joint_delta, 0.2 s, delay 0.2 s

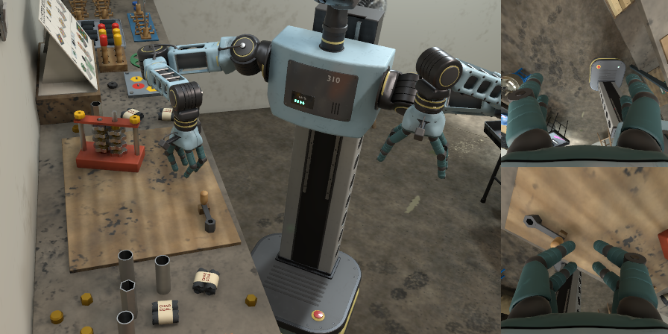R joints 50 73 -47 130 -96 100 -23, 368 -276 141, 0 -1 -100, -26 -97 1, 25, tips 18 -20 131, 19 20 131, -19 20 131, -19 -20 131. L joints 139 66 -105 109 -61 112 -44, 376 294 364, 0 0 -100, 0 -100 0, 112, tips 19 66 131, 19 -66 131, -19 -66 131, -19 66 131. Torso joints 644. Base. Camera 1447 324 1051, -75 -29 -59, -40 92 6

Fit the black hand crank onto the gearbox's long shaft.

R537318413426401529112500t500500500i500500500m500501500r500500500 L500500500500501500500500 B500500500
